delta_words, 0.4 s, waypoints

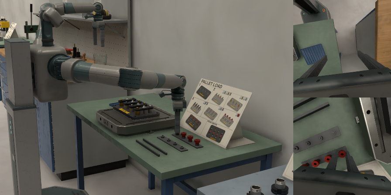R 159 669 2002, 0 100 0, 3 0 100, 29. L -344 309 2863, 0 100 0, -47 0 88, 128. Base. Camera 703, 0 24 97, 100 0 0

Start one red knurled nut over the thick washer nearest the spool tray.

R left 2 up 26 away 1 close 29 L right 0 tipaway 0 B500501500
